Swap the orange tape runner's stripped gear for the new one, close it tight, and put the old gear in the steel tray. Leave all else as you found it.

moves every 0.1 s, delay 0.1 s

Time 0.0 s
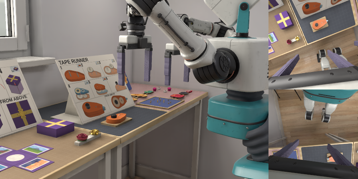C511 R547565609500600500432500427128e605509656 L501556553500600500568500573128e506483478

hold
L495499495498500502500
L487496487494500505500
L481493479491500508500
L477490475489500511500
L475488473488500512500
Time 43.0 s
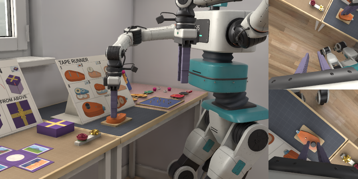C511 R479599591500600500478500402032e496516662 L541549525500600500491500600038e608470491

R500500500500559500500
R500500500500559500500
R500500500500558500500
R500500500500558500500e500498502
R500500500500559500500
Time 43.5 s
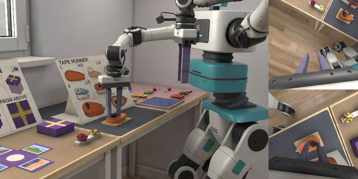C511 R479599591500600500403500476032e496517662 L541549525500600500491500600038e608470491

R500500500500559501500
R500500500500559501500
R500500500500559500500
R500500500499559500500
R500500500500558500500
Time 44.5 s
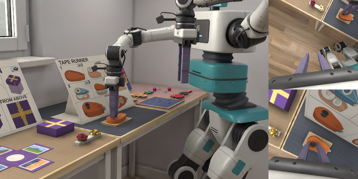C511 R479599591500600500539500592032e496519663 L541549525500600500491500600038e608470491

R500500500500558500500
R500500500500558500500
R500500500500555500480
R500500500500535500500
hold
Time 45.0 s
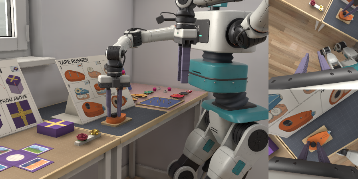C511 R479599591500600500599500513032e496519663 L541549525500600500491500600038e608470491

hold
hold
hold
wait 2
R500499500500492500500
R500499500500482500500
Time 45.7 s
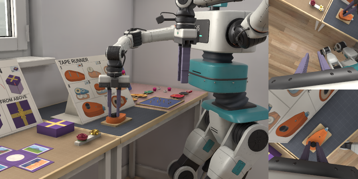C511 R479599591500600500599500514023e496519663 L541549525500600500491500600038e608470491

R499499500500468500500
R499499500501455500500
R500499500501448500500
R500499500500447500500
R500499500500447500500
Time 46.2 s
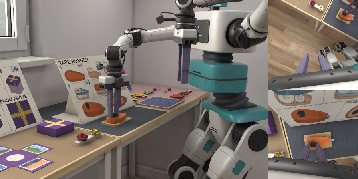C511 R478599591500600500558500582023e496518663 L541549525500600500491500600038e608470491

R500500500500447500500
R500500499500447500500
R500500499500447500500
R500499500500447500500
R500499500500447500500
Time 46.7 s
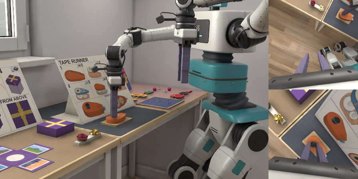C511 R478599591500600500463500593023e496518662 L541549525500600500491500600038e608470491

R500500500500447500500
R500500500500447500500
R500499499500447500500
R500499499500447500500
R500499499500447500500
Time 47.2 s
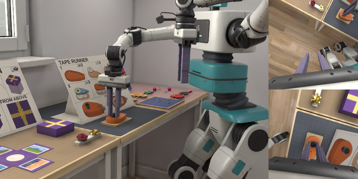C511 R478599591500600500402500519023e496517662 L541549525500600500491500600038e608470491

R501499500500451500500
R501498500500469500500
R500497500
R500497500
R500499500
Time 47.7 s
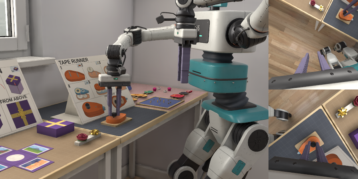C511 R479598591499600500404499472023e496516662 L541549525500600500491500600038e608470491

hold
hold
R508489501500503500500
R518479503500507500500
R532485506500514500500
R545498509500520499500e498493512
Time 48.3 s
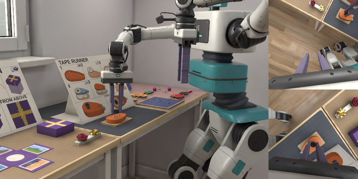C511 R484592591499600500402499480023e495513666 L541549525500600500491500600038e608470491

R550507510501521499500e499499509
R547511509501520499500
R531521506500513499500
R513529502500506499500
R504527501
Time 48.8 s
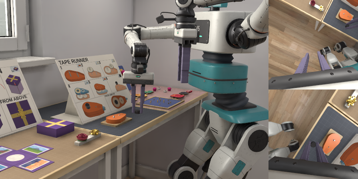C511 R505599596499600500401499511023e495517668 L541549525500600500491500600038e608471491

R501519500
R499511500
R500505500
hold
hold
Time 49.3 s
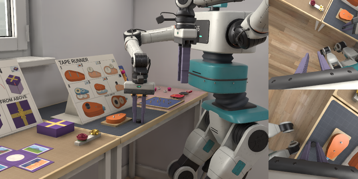C511 R506607596500600500401500512023e496520668 L541549525500600500491500600038e608471491

R500500500500500500515
hold
hold
hold
R500499500
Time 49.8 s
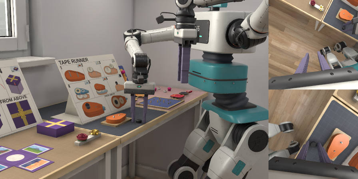C511 R506607596500600500401500512038e496520668 L541549525500600500491500600038e608471491

R500489500
R498478499500500500540
R490473498500504500540
R481474497500508500524
R469483496500513500500
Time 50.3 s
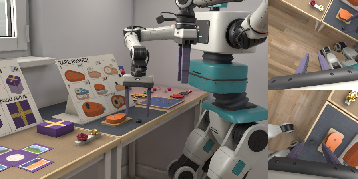C511 R501596595500600500402500518082e495515668 L541549525500600500491500600038e608471491

R459493494500518500500
R455499493500520500500
R457502493500518500500
R469511495500513501500
R483520498500507501500
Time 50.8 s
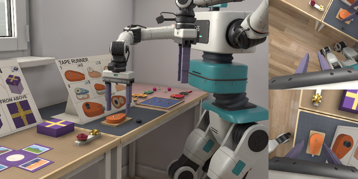C511 R480596592501600500412500548082e496516664 L541549525500600500491500600038e608471491

R494521499
R498516500
R500509500
R500505500500500501472
hold
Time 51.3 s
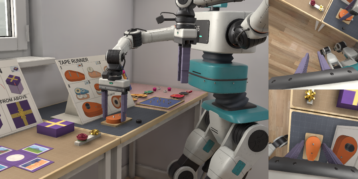C511 R479603592500600500413500549082e496519663 L541549525500600500491500600038e608471491

hold
hold
hold
hold
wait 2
R500487500
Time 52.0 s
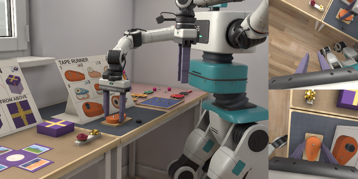C511 R479603592499600500413499549065e496519663 L541549525500600500491500600038e608471491

R501475502
R505470511
R509474522
R514485534500500499500
R518497544e500493545
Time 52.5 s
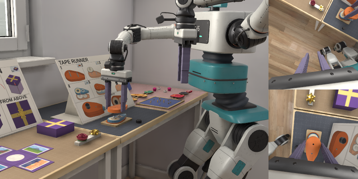C511 R481591598499600500413499549065e495513674 L541549525500600500491500600038e608471491

R520503548
R520504548
R518509544
R515515538
R510523523
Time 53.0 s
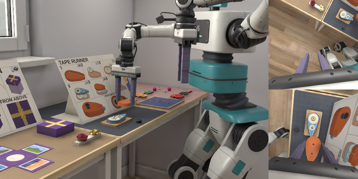C511 R491594623499600500413499549065e498512698 L541549525500600500491500600038e608471491

R504528509
R501526502
R500518500
R500510500
R500505500
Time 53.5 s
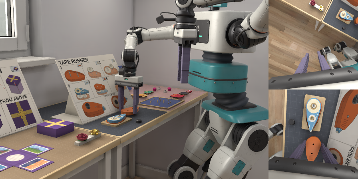C511 R493606627500600500413500549065e499518699 L541549525500600500491500600038e608471491

hold
hold
R500500500500500500517
hold
hold
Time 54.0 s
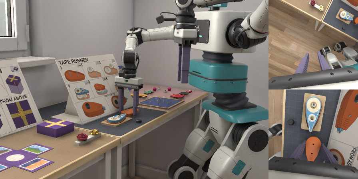C511 R493606627499600500413499549079e499518699 L541549525500600500491500600038e608471491

hold
R500498500
R500488500
R499478498500500500490
R496473490
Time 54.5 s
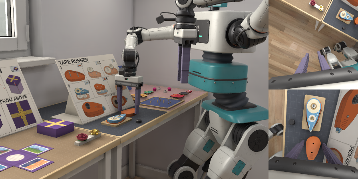C511 R493601626499600500413499549082e499516699 L541549525500600500491500600038e608471491

R492474480e494486484
R487483469e491489469
R483492460
R483498456
R482499455
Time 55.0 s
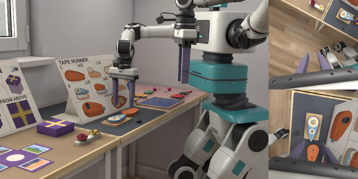C511 R486593609500600501413500549072e495512682 L541549525500600500491500600038e608471491

R482502456
R482505459
R488514472
R495523487
R498523496
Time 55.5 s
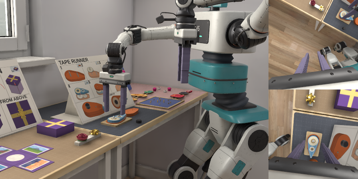C511 R479599592500600501413500549072e496517663 L541549525500600500491500600038e608471491

R499517499
R499510500
R500505500
hold
hold
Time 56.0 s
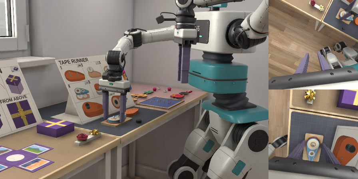C511 R479604591500600500413500549072e496519662 L541549525500600500491500600038e608471491

hold
R499500501500500500472
hold
R500500500
hold
hold
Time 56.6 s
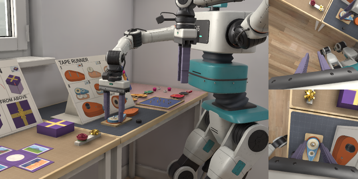C511 R479604591500600500413499549055e496519662 L541549525500600500491500600038e608471491

hold
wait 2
R500488500
R501476501
R505469504
R512470509
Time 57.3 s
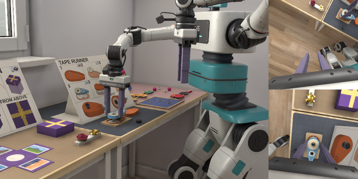C511 R480595592499600500413499549055e496515664 L541549525500600500491500600038e608471491

R524480517
R534492525
R539500529
R540502530
R541503530
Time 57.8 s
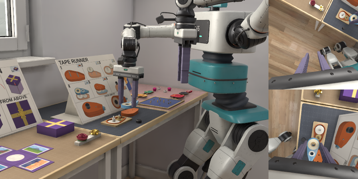C511 R497590605499600500413499549055e495511679 L541549525500600500491500600038e608471491

R540505529
R536511525e502502519
R529518520
R517524512
R506527504
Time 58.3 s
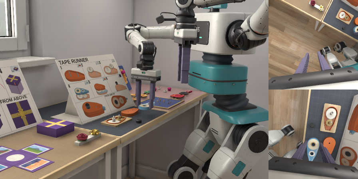C511 R514598617499600500413499549055e496515688 L541548525500600500491500600038e608472491

R501524501
R500517500
R500510500
R499505500
hold
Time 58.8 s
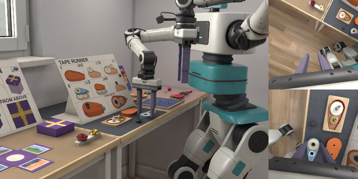C511 R514606617500600500413499549055e496519687 L541549525500600500491500600038e608472491

hold
R500500500500500500517
hold
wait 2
R500498500
R499488499
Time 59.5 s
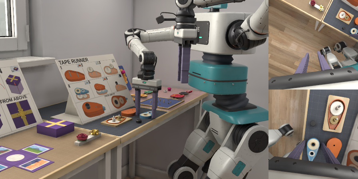C511 R514606617500600500413500549072e496519687 L541549525500600500491500600038e608472491

R497476498500500500460
R487472493500500500460
R477475487500500500460
R466484482
R459493478
